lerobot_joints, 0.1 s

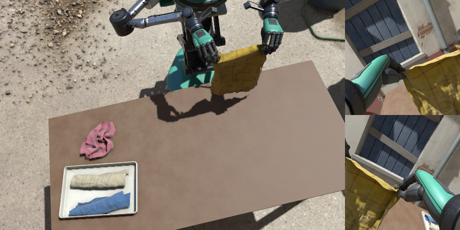R joints 98 52 -73 128 28 -66 80, 551 -58 1165, 63 27 -73, 74 5 67, 0, tips 17 39 125, 25 52 126, 8 50 127, -13 47 122, -27 49 109. L joints 76 65 -49 129 36 -57 65, 555 152 1164, 63 -27 -73, -75 4 -66, 0, tips 15 -46 125, 23 -53 127, 4 -50 126, -13 -47 122, -28 -48 110. Torso joints 229. Base. Camera 1237 -280 2154, -42 0 -91, 16 98 -7
{"right_j1.pos": 97.6, "right_j2.pos": 52.1, "right_j3.pos": -72.7, "right_j4.pos": 127.6, "right_j5.pos": 28.1, "right_j6.pos": -66.1, "right_j7.pos": 79.9, "right_grip.pos": 0, "right_thumb_x.pos": 16.9, "right_thumb_y.pos": 39.5, "right_thumb_z.pos": 125.2, "right_index_x.pos": 24.8, "right_index_y.pos": 52.0, "right_index_z.pos": 125.8, "right_middle_x.pos": 8.5, "right_middle_y.pos": 50.2, "right_middle_z.pos": 126.9, "right_ring_x.pos": -12.6, "right_ring_y.pos": 47.0, "right_ring_z.pos": 121.8, "right_little_x.pos": -27.2, "right_little_y.pos": 49.2, "right_little_z.pos": 109.4, "left_j1.pos": 76.4, "left_j2.pos": 65.1, "left_j3.pos": -49.2, "left_j4.pos": 129.4, "left_j5.pos": 36.1, "left_j6.pos": -57.5, "left_j7.pos": 65.4, "left_grip.pos": 0, "left_thumb_x.pos": 14.6, "left_thumb_y.pos": -46.5, "left_thumb_z.pos": 124.6, "left_index_x.pos": 23.3, "left_index_y.pos": -53.2, "left_index_z.pos": 126.6, "left_middle_x.pos": 4.1, "left_middle_y.pos": -50.2, "left_middle_z.pos": 126.3, "left_ring_x.pos": -12.7, "left_ring_y.pos": -46.8, "left_ring_z.pos": 121.8, "left_little_x.pos": -27.9, "left_little_y.pos": -48.4, "left_little_z.pos": 109.6, "t1.pos": 229.1, "forward.pos": 0.0, "left.pos": 0.0, "turn_left.pos": 0.0}

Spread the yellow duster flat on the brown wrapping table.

{"right_j1.pos": 97.6, "right_j2.pos": 52.3, "right_j3.pos": -72.7, "right_j4.pos": 127.7, "right_j5.pos": 28.2, "right_j6.pos": -66.0, "right_j7.pos": 79.9, "right_grip.pos": 0, "right_thumb_x.pos": 18.5, "right_thumb_y.pos": 71.9, "right_thumb_z.pos": 109.7, "right_index_x.pos": 19.4, "right_index_y.pos": 35.9, "right_index_z.pos": 118.3, "right_middle_x.pos": 5.4, "right_middle_y.pos": 38.5, "right_middle_z.pos": 121.3, "right_ring_x.pos": -12.6, "right_ring_y.pos": 46.8, "right_ring_z.pos": 121.8, "right_little_x.pos": -28.0, "right_little_y.pos": 49.5, "right_little_z.pos": 109.3, "left_j1.pos": 76.5, "left_j2.pos": 64.9, "left_j3.pos": -49.3, "left_j4.pos": 129.4, "left_j5.pos": 36.1, "left_j6.pos": -57.8, "left_j7.pos": 65.4, "left_grip.pos": 0, "left_thumb_x.pos": 18.9, "left_thumb_y.pos": -77.2, "left_thumb_z.pos": 109.8, "left_index_x.pos": 18.5, "left_index_y.pos": -32.0, "left_index_z.pos": 117.1, "left_middle_x.pos": 4.7, "left_middle_y.pos": -41.4, "left_middle_z.pos": 121.6, "left_ring_x.pos": -12.7, "left_ring_y.pos": -46.8, "left_ring_z.pos": 121.8, "left_little_x.pos": -27.8, "left_little_y.pos": -48.4, "left_little_z.pos": 109.6, "t1.pos": 229.0, "forward.pos": -12.9, "left.pos": 37.3, "turn_left.pos": 0.1}
